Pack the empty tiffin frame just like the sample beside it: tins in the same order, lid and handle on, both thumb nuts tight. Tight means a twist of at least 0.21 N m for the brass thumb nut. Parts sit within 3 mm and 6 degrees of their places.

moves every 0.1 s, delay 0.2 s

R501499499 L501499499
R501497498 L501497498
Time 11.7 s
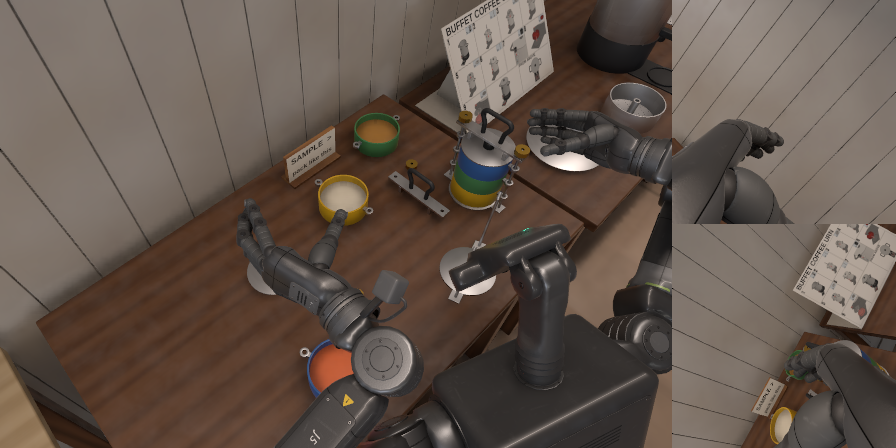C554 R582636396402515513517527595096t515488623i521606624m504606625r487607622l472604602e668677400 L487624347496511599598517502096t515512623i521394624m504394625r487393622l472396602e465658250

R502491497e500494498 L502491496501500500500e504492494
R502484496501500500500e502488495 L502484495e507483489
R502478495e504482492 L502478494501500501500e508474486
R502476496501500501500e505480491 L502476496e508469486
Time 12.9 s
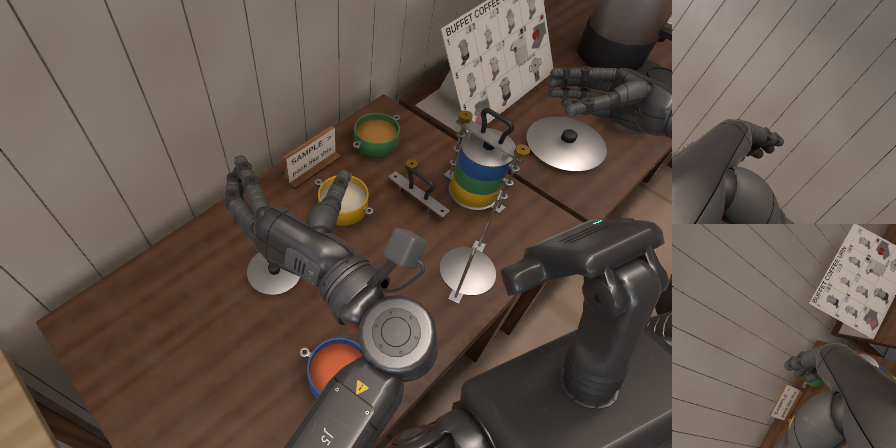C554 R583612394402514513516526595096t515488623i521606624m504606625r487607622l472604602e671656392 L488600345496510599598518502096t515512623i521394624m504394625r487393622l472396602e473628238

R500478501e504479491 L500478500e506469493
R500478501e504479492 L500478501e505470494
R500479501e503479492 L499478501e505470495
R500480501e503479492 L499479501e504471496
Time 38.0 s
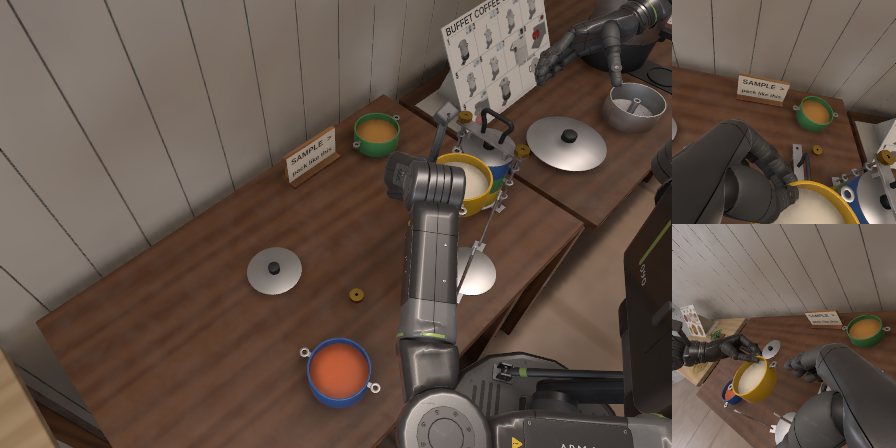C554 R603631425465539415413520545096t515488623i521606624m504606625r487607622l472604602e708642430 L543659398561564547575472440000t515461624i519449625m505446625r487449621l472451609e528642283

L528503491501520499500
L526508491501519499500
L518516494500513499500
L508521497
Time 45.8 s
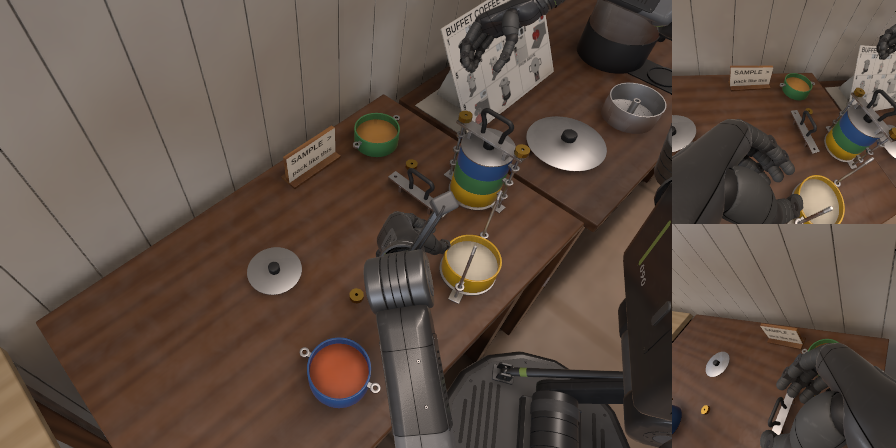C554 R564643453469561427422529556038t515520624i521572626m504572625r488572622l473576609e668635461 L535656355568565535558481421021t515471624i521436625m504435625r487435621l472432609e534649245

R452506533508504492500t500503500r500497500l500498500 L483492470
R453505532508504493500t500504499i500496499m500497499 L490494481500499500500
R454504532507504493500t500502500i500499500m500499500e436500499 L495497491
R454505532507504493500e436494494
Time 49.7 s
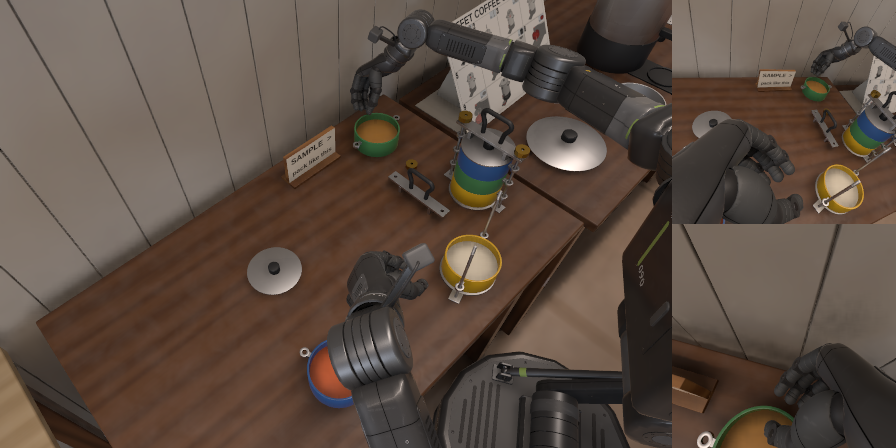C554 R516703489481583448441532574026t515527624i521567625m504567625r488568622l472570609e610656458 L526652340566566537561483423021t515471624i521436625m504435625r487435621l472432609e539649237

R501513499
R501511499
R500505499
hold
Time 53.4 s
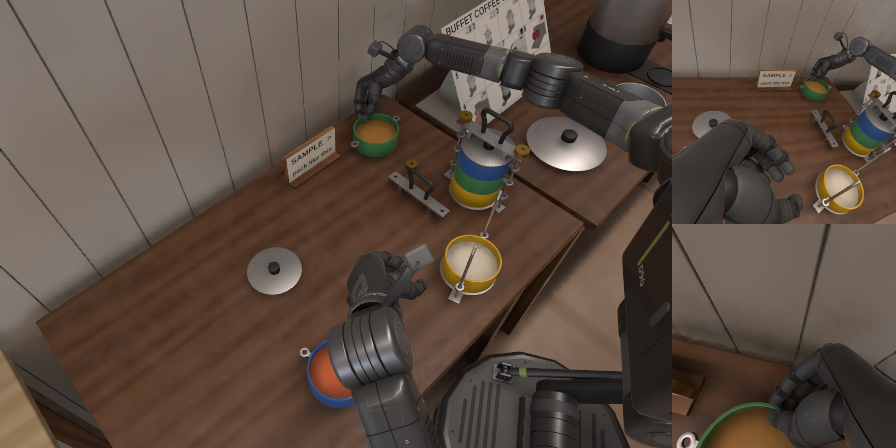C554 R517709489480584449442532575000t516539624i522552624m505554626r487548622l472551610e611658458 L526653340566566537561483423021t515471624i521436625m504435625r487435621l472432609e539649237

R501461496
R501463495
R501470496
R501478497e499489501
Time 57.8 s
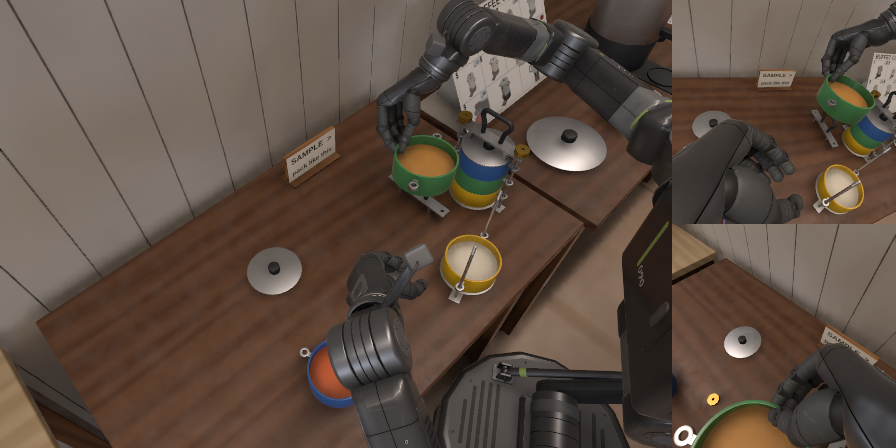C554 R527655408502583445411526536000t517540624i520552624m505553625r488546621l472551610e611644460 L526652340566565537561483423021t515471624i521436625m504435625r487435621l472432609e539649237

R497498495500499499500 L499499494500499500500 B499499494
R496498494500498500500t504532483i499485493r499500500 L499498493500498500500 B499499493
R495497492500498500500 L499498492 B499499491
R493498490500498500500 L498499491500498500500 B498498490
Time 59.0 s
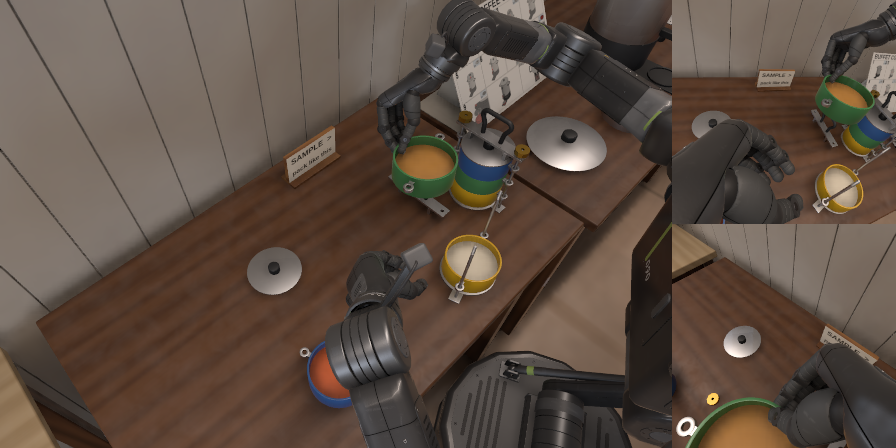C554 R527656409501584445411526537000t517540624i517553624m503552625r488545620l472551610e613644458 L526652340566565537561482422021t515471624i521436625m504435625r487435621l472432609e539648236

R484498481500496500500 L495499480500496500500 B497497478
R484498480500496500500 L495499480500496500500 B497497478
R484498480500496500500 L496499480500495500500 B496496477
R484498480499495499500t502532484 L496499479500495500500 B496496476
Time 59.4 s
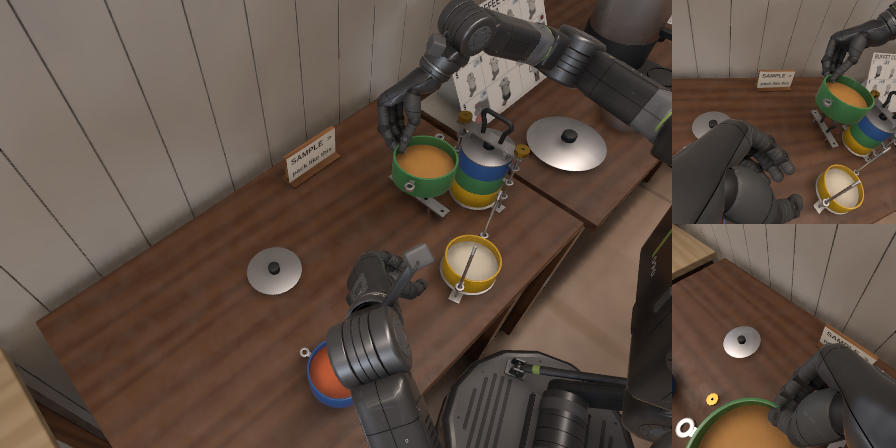C554 R527655409501583445411526537000t517540624i517553624m503552625r488545620l472551610e614644456 L526652340566566537560483422021t515471624i521436625m504435625r487435621l472432609e539647237

R484497480499495500500 L496498479500495500500 B496496475
R483498479499495500500 L495499479500495500500 B496496475
R482499479500495500500e479494486 L495499479500495500500 B496496476
R482498479500495500500 L495499478500496500500 B496496476
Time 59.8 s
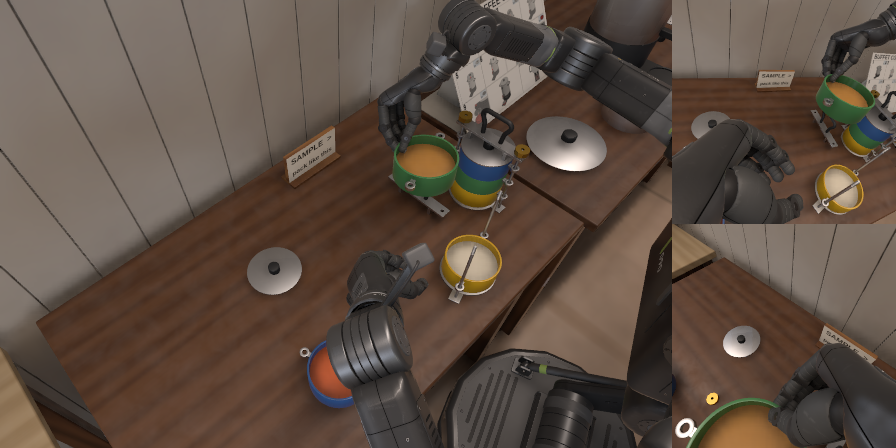C554 R528655409501583445411526537000t517540624i517553624m503552625r488545620l472551610e617643453 L526652340566566537561483422021t515471624i521436625m504435625r487435621l472432609e540646237

R483497479500496500500 L495498478500496500500 B496496476
R483498479499496500500t501531483i503483492r500499499 L495499478500495500500 B496497475
R484498480499495500500 L496499479500495500500 B496497475
R484498480500495500500 L496499479500495500500 B497496476
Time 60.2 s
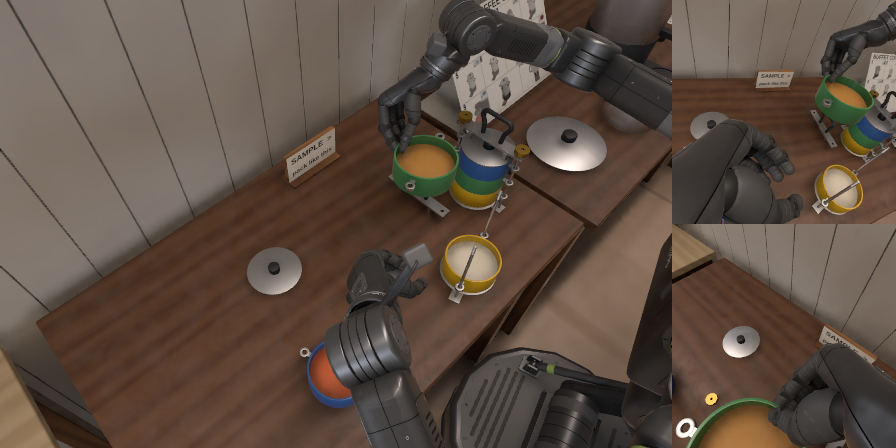C554 R528655409501583445411526537000t517540624i517553624m503552625r488545620l472551610e619641449 L526652340566565537560483422021t515471624i521436625m504435625r487435621l472432609e542644237

R484497481500496500500 L496499481500496500500 B497496477
R484498482500496500500 L495498482500496500500 B496497478
R485499482499496499500 L496498482500496500500 B496497478
R486497481499496500500 L496499480500496501500 B497497479
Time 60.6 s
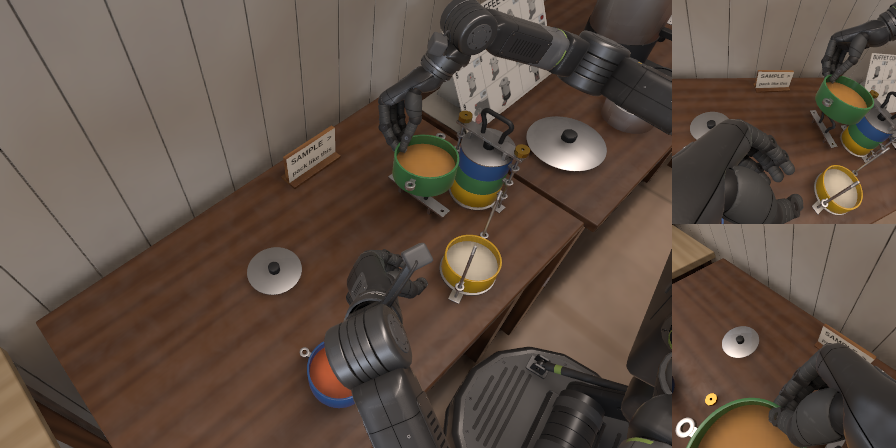C554 R528655410501583445411526538000t516540624i517553624m503552625r488545619l472551610e621640445 L526653341567565536560483422021t515471624i521436625m504435625r487435621l472432609e543641237

R487497483500496500500 L497499482499496500500 B497497480
R488498485500496500500 L496499485499496500500 B497497482
R489498486500497500500t500531484i503482492m502490495 L497498486500496500500 B497497483
R490498487499497500500 L498499486500497500500 B498497484
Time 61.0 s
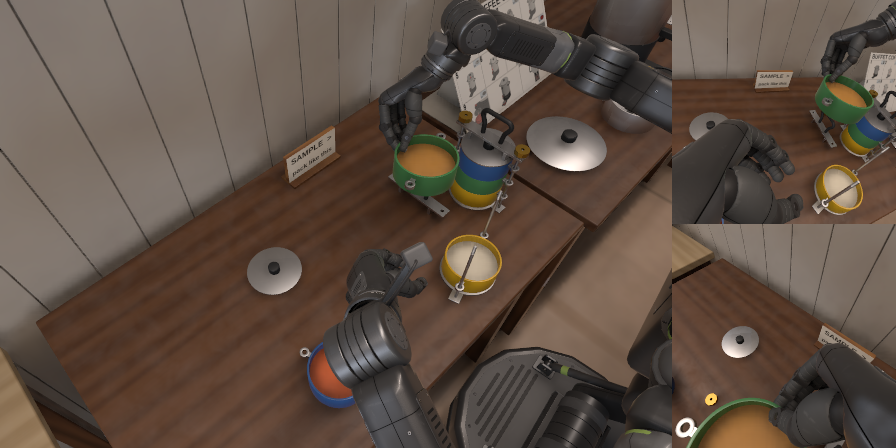C554 R528655409501583445411526538000t516540624i517553624m503552625r488545619l472551610e622639440 L526653341567565536560483422021t515471624i521436625m504435625r487435621l472432609e545638238

R491498488499497500500 L498499487500497500500 B498498485
R491498489i501485493 L498499489 B498498487
R492498490500498500500 L498499490500498500500 B498498488
R494498491500498499500t500532483i500487494m500489494 L499498491500498500500 B498498490
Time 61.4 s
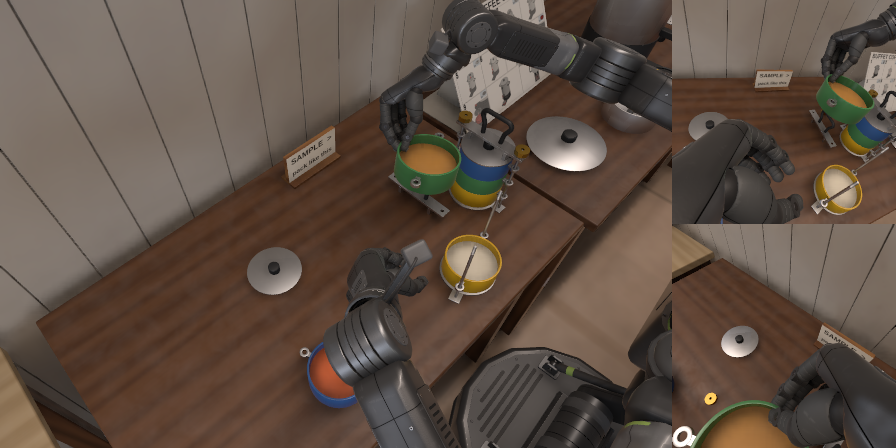C554 R528656410501583444411526538000t516540624i519552624m505553625r488546620l472551610e624638437 L526653341567565536560483422021t515471624i521436625m504435625r487435621l472432609e547635238

R496498494500498499500 L500498493500498501500 B499499491
R497497494 L500498494 B499499493
R498498496 L500499495500499500500 B499499495
R499498498i501485493m501490494 B499499497
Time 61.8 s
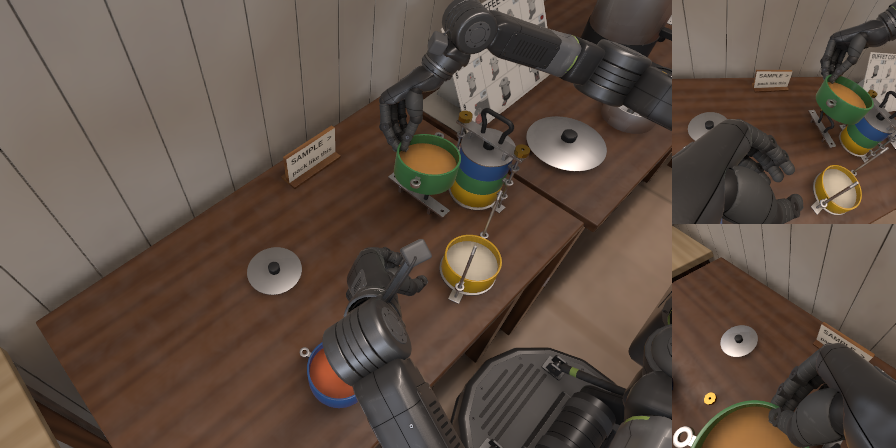C554 R528655410501583445411526538000t516540624i519552624m503553625r488546620l472551610e624637435 L526652341566566536559483421021t515471624i521436625m504435625r487435621l472432609e548634239

R501498499500499500500 L502498499
Ri500487494m502490495e500496499
Ri497493497r501497498 L501499500
R501497500
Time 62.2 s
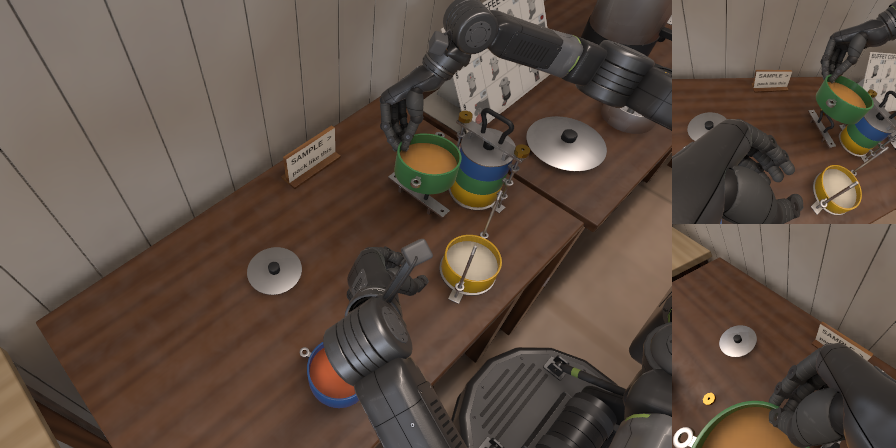C554 R529656410501584445411526538000t515540624i525551624m502553625r488547620l472551610e625637434 L527652341567565536559483421021t515471624i521436625m504435625r487435621l472432609e548634239

Rt502531484i497491496m501488494r501496498
Ri498488495
hold
hold
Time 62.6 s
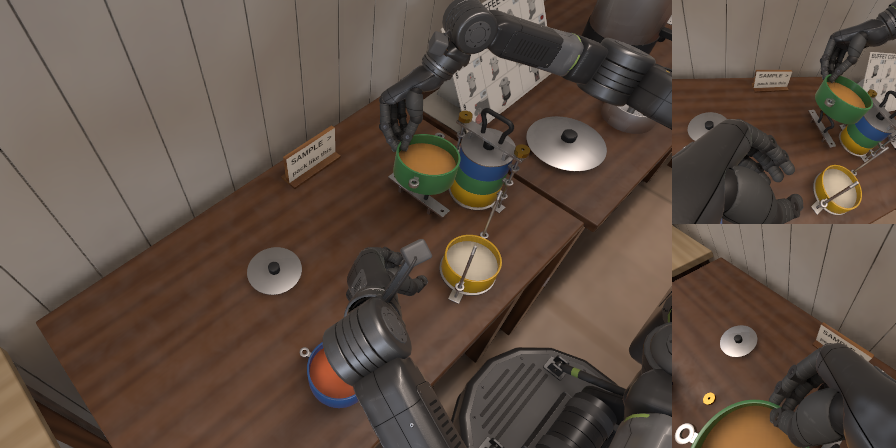C554 R528655410501584445411526538000t515540624i522553625m504553626r488547620l472551610e625636434 L526653341567565536559483421021t515471624i521436625m504435625r487435621l472432609e548634239

R510499495500500499500
R519499488501501499500
R530500480502502498500
R538500475503502498500t503531484m501489494
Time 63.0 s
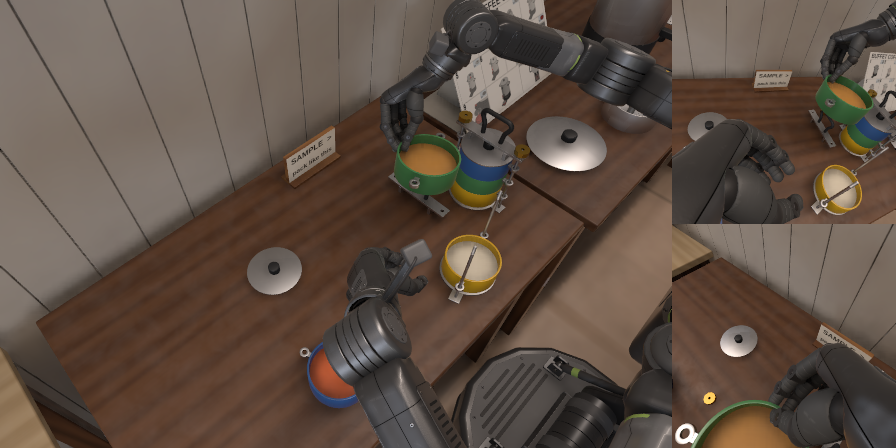C554 R530656408501584446411526538000t515540624i523553625m504553625r488546620l472551610e627637437 L526653341567565536559483421021t515471624i521436625m504435625r487435621l472432609e548634239

R543501471503501497500
R544502470502501497500e517500513
R539507473502501497500
R532513479502501497500
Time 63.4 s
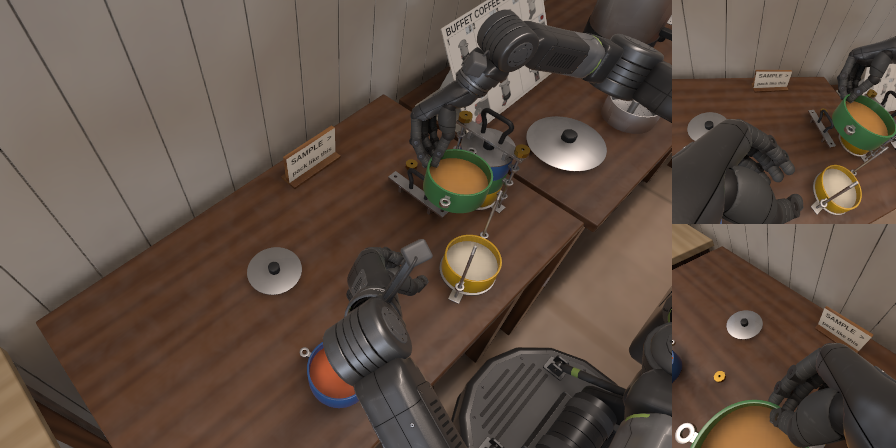C554 R546657398501586450413526542000t515540624i523553625m504553625r488546620l472551610e635639443 L527652341567565536559483421021t515471624i521436625m504435625r487435621l472432609e548634239

R519520488t504531484i497488495r501496498
R508521496
R502519499
R501513500t504531484i498486494r500497498
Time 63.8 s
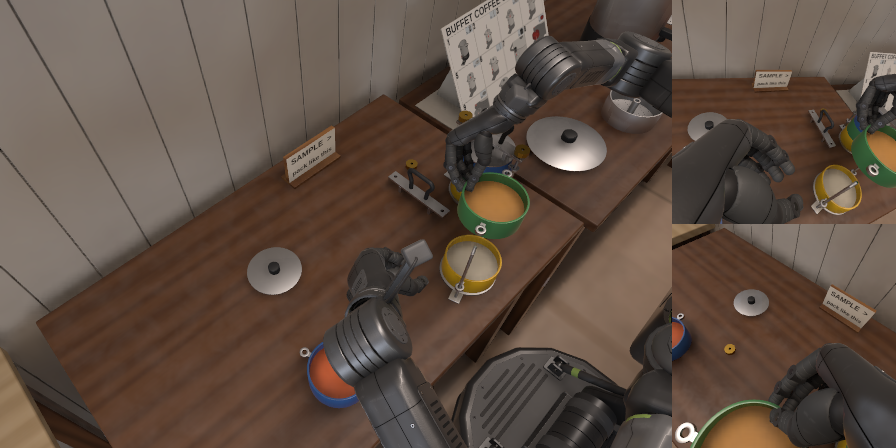C554 R556664390503588452414527544000t515540624i522553625m504553625r488546620l472551610e639643446 L527653341567565536559483421021t515471624i521436625m504435625r487435621l472432609e548634239

R501506500
hold
hold
hold
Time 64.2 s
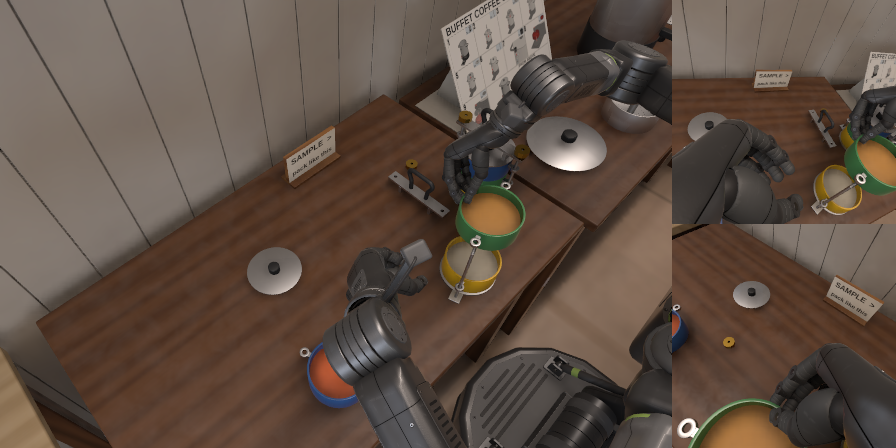C554 R556669390503587452414527543000t515540624i521553625m504553625r488545619l472551610e639645446 L526653341567565536559483421021t515471624i521436625m504435625r487435621l472432609e548634239

hold
R502498501
R502498502
R503499502
hold
R502498501t505531484i498485493m501490495
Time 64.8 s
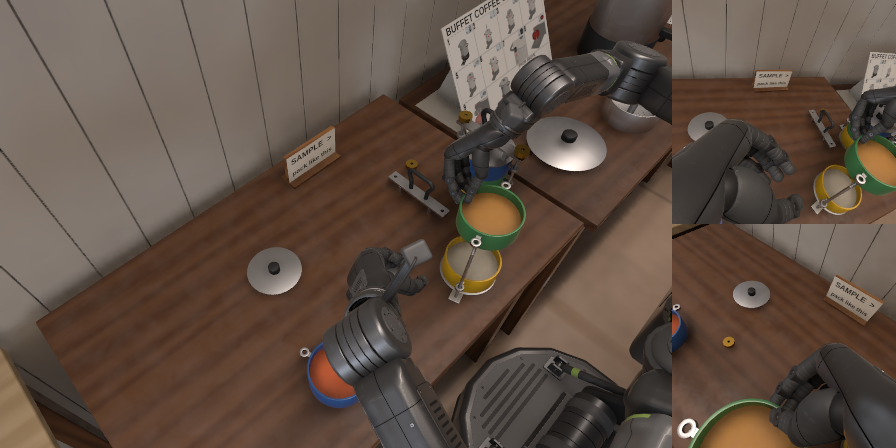C554 R557669391503587452414527543000t515540624i521553625m504553625r488545619l472551610e640645446 L526653341567565536559483421021t515471624i521436625m504435625r487435621l472432609e548634239

hold
hold
R500501499498498502500i502483492
R499503498496497503500
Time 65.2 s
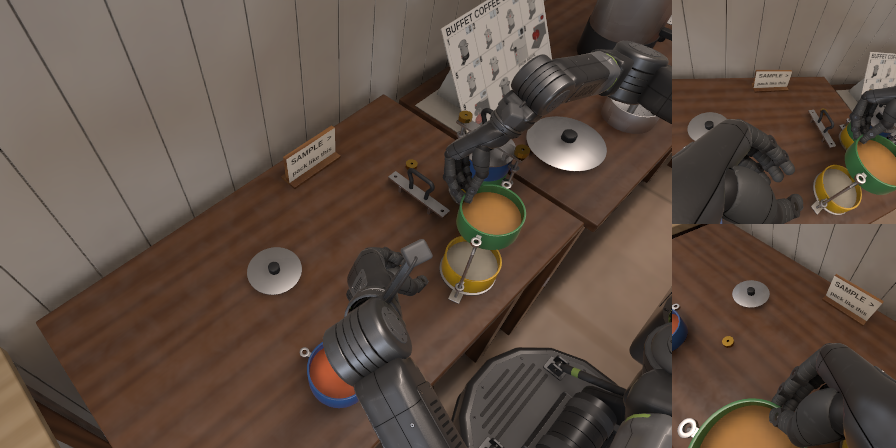C554 R557669391503587452414527543000t515540624i518553625m504553625r488545619l472551610e640646446 L527653341567565536559483421021t515471624i521436625m504435625r487435621l472432609e548634239

R499506499497497502500
R500505500
R501506500
R502506500499500500500
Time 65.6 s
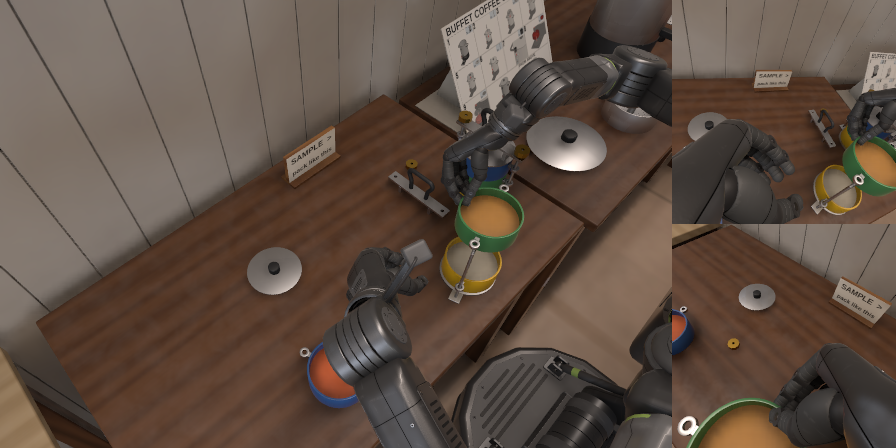C554 R556671390502586449412526540000t516540624i517553624m504552625r488544618l472551610e641649447 L527653341567565536559483421021t515471624i521436625m504435625r487435621l472432609e548634239

hold
hold
R501498500i503482492m501491496r500499500
hold
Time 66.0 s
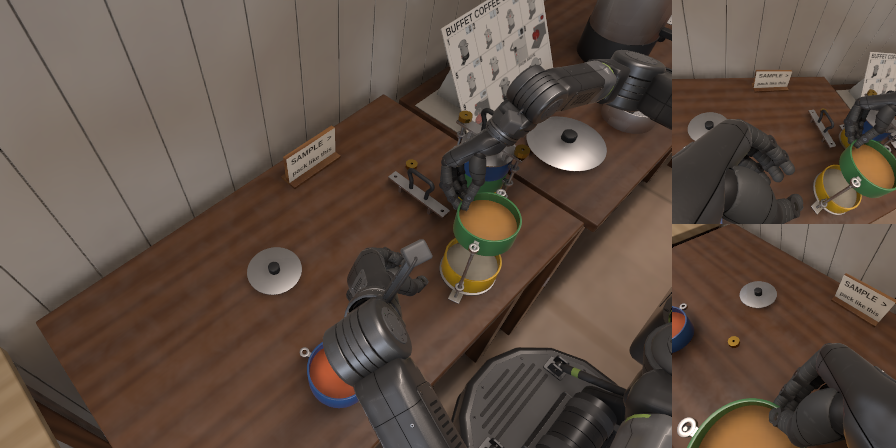C554 R556674390502586448412526539000t516540624i517553624m504552625r488544618l472551610e641651447 L527653341567565536559483421021t515471624i521436625m504435625r487435621l472432609e548634239

hold
R502509500500499500500i501484492m501491495
R501519500500498501500
R501527500i500486494e505514500
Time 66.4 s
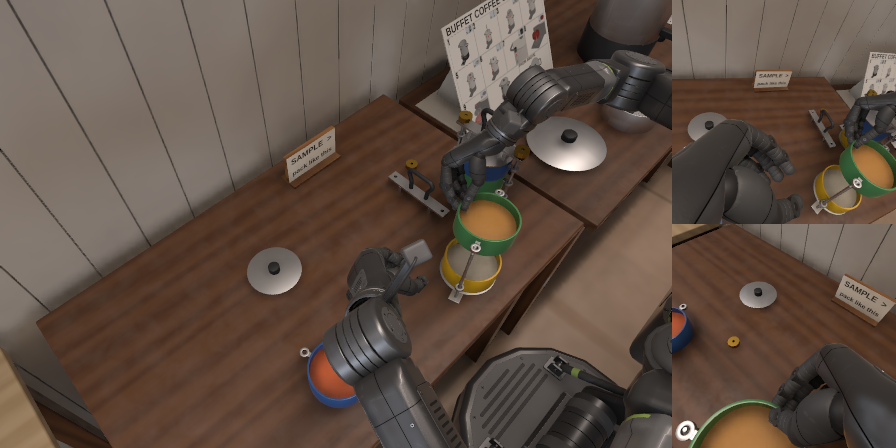C554 R556674390502586449412525539000t516540624i519553625m504552625r488545619l472551610e642651447 L526653341567565536559483421021t515471624i521436625m504435625r487435621l472432609e548634239

R501529500t501532483i497489495r500501501e505514500
R502531500i497490495e505516499
R502529500e504516498
R502523500t501531484i498487494m501490495r501498499
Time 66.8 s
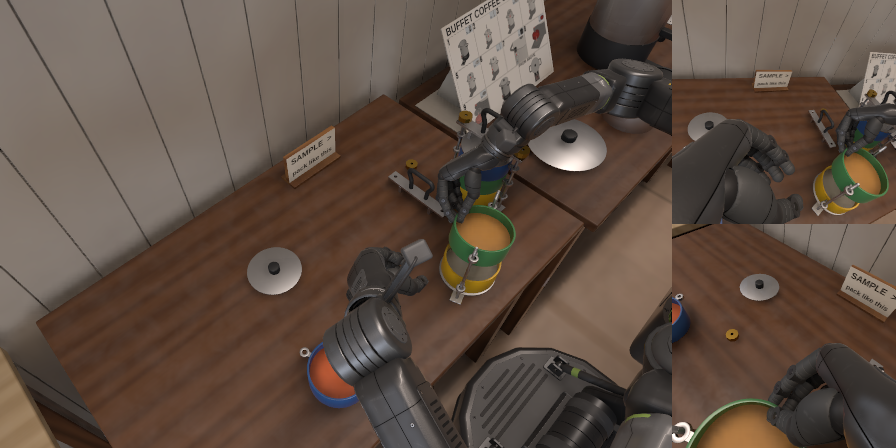C554 R556686390502586449411524538000t518540624i522553625m504553625r488544619l472551610e644658447 L527653341567565536559483421021t515471624i521436625m504435625r487435621l472432609e548634239

R501516500
R501509501
R501506500
hold
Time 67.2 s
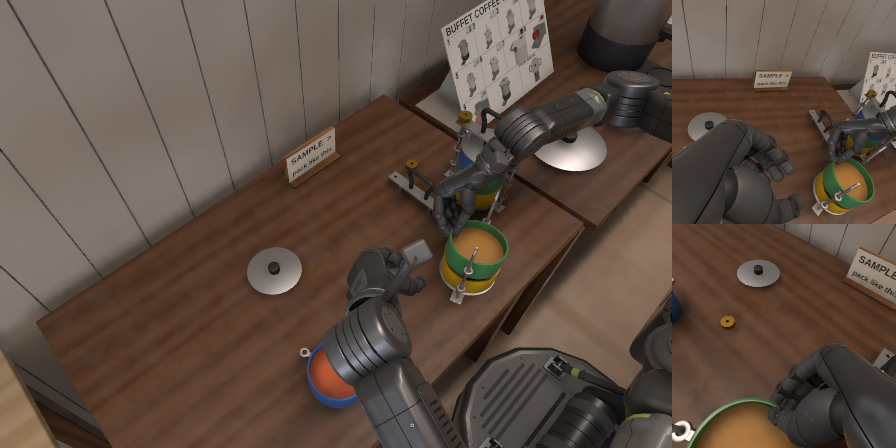C554 R556696390502586449411524538000t517541624i521554625m504553625r489545620l472551610e645662446 L527653341567565536559483421021t515471624i521436625m504435625r487435621l472432609e548634239

hold
hold
R502501500503500499500
R502501500506500499500
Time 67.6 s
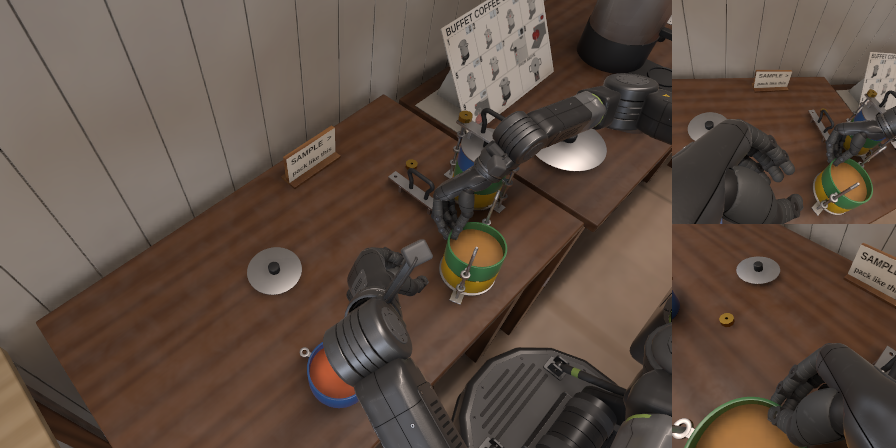C554 R556697390502586449411524538000t518541624i521554625m504553625r489545619l472551610e645663446 L527653341567565536559483421021t515471624i521436625m504435625r487435621l472432609e548634239

R502501500505500499500
hold
hold
R502502501500500500500t500523490i499489496m500493497
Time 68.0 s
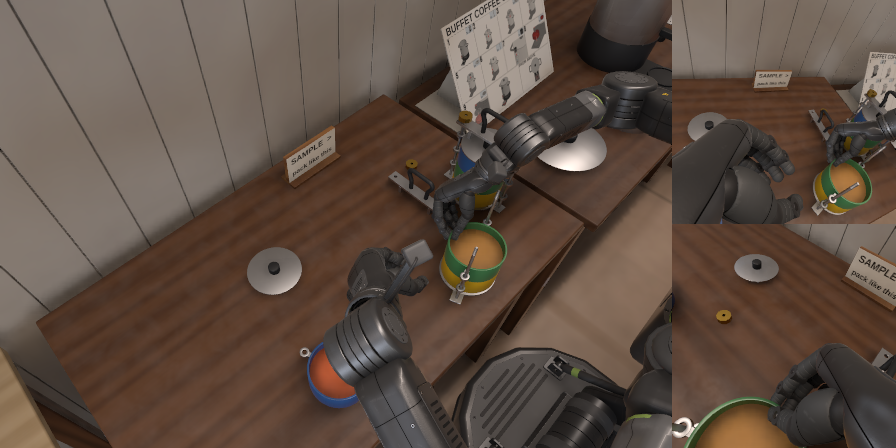C554 R556697390503589454411523539000t518541624i521554625m504553625r489544619l472551610e644661445 L527653341567565536559483421021t515471624i521436625m504435625r487435621l472432609e548634239

Rt500508497i500496499m500498499r500499500
Rt500499500i500501500m500501500r500501500l500501500
Rt500499500i500501500m500502500r500502500l500502500
Rt499498500i500502500m500503500r500503500l500503500
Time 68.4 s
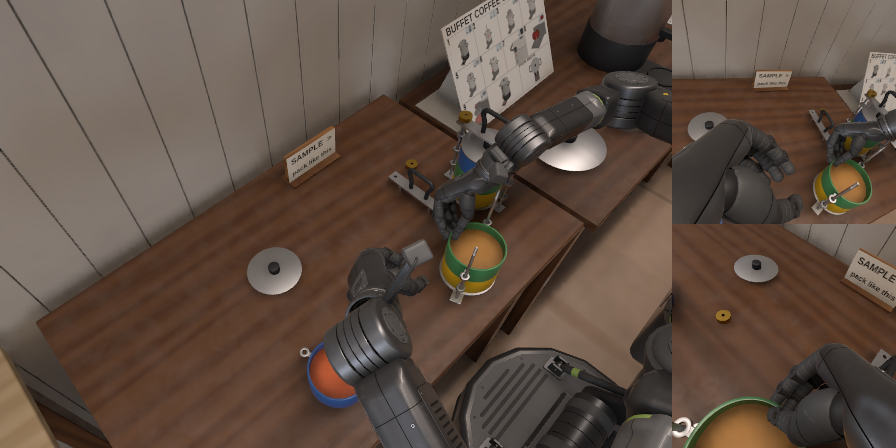C554 R556697390502589455411522539000t518540624i521554625m504553625r489544619l472551610e644661445 L527653341567565536559483421021t515471624i521436625m504435625r487435621l472432609e548634239

Rt499498500i500502500m500503500r500503500l500503500
Rt498493500i500506500m500507500r500508501l500505500
Rt497488500i500509500m500509500r500513501l501510500
Rt495487500i500507500l500510500
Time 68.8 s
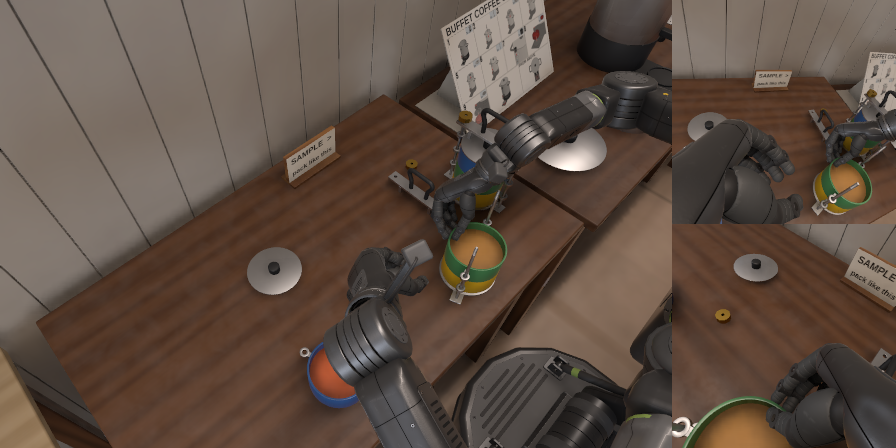C554 R556697390502589455411522539004t519538624i521558625m504557625r489549619l472555609e644661445 L527653341567565536559483421021t515471624i521436625m504435625r487435621l472432609e548634239

Rt495488501r499511501
Rt495490501r499507501l500506500
Rt495492501r499505501
Rt495493501
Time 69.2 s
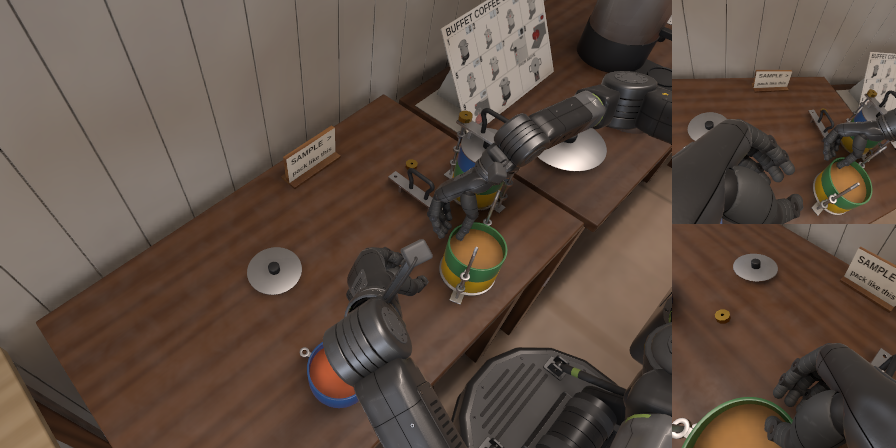C554 R556697390502589455411522539020t516529623i521565625m504564625r488563621l473565610e644661445 L527653341567565536559483421021t515471624i521436625m504435625r487435621l472432609e548634239

hold
R502500500
R502489500t496496501
R502475499t497497501
R501458500t501503501
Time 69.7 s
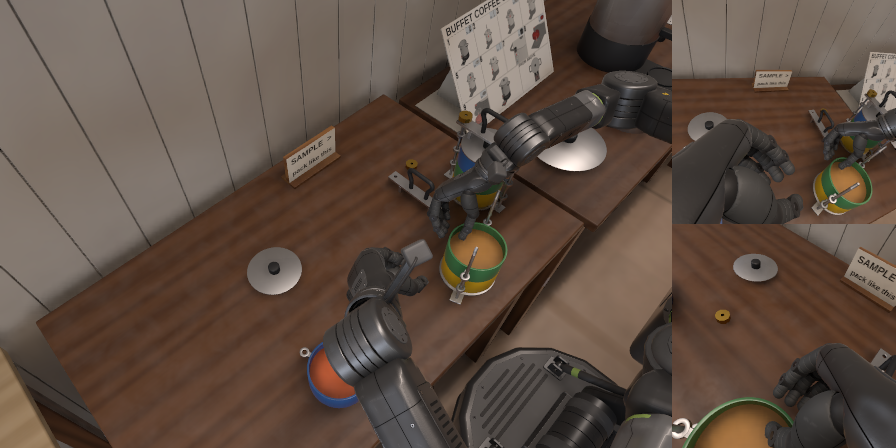C554 R556696390503589454411523539026t512523624i521565625m504564625r488565621l473568610e643661446 L527653341567565536559483421021t515471624i521436625m504435625r487435621l472432609e548634239

R501450500t503505500e492471502
R501447500t503505499e491467501
R502452500t502503499
R501462500t501502500
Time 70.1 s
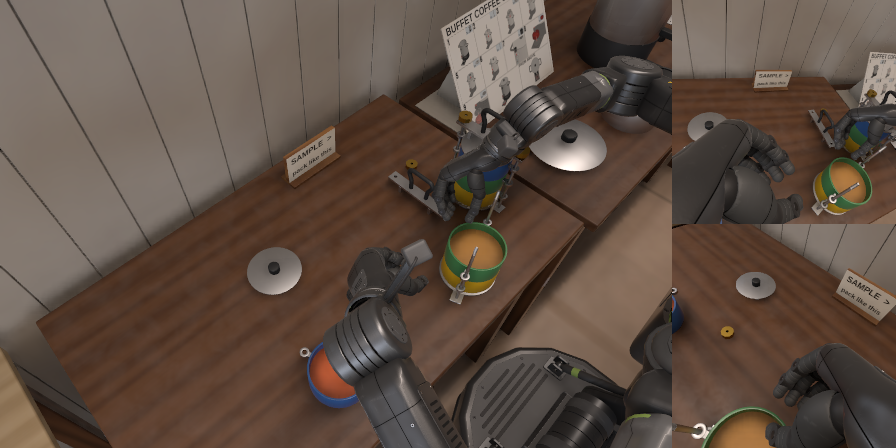C554 R556677390502589455411523539022t514527625i521565625m504564625r488565621l473568610e641650446 L527653341567565536559483421021t515471624i521436625m504435625r487435621l472432609e548634239

R501476500
R501488500
hold
hold
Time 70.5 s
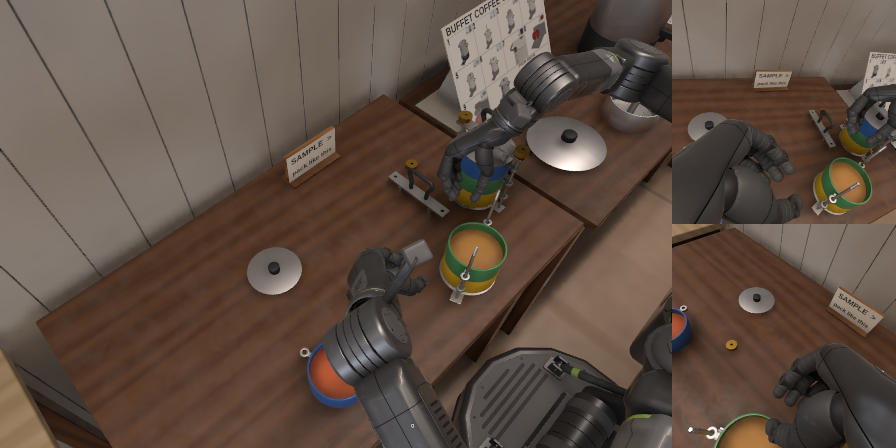C554 R556666390503589455411523539020t515529624i521565625m504564625r488565621l473568610e639644446 L527653341567565536559483421021t515471624i521436625m504435625r487435621l472432609e548634239

hold
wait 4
R507494504499501501500 L495506497500496500500t500503500i500497500m500497500r500497500l501498500
R515488508498503502500 L487514493499491499500
R524481513496505504500 L479523489499486498500
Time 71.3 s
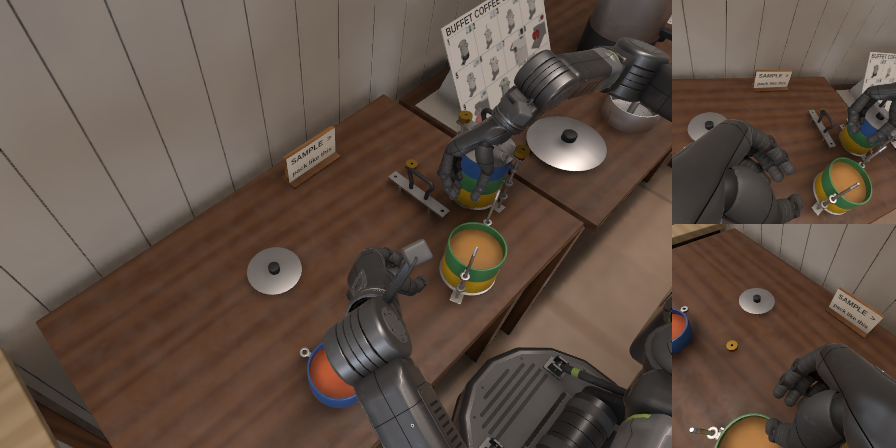C554 R557666391502589454411523539020t515529624i521565625m504564625r488565621l473568610e640644447 L526653341566565537561483422022t515472624i521435625m504435625r487434621l472432609e548633238

R532476516495506504500 L475529488499482498500l500499500
R538475520494507505500 L472531486499480498500
R542477523493508505500 L471532486498480498500
R545483524492508506500 L471532486498480498500
